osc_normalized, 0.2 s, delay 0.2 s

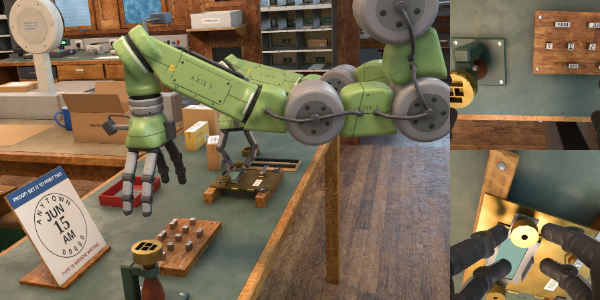R 494 -219 65, -9 20 -98, -93 -37 1, 29, tips 18 -22 147, 18 23 147, -18 22 147, -18 -21 147. L 483 284 185, 0 0 -100, 0 -100 0, 126, tips 18 74 147, 18 -74 147, -18 -74 147, -18 74 147. Base. Camera 55 1064 535, 33 -89 -30, -94 -33 -7

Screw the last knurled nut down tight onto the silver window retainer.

[-0.021, -0.041, 0.003, -0.005, 0.004, 0.705, 0.55, 0.000, 0.000, 0.000, 0.000, 0.000, 0.000, 0.000, 0.000, 0.000, 0.000, 0.000, 0.000, 0.000, 0.000, 0.000, 0.000, 0.000, 0.000, -1.00, 0.000, 0.000, 0.000, 0.000, 0.000, 0.000, 0.000, 0.000, 0.000, 0.000, 0.000, 0.000, 0.000, 0.000, 0.000]
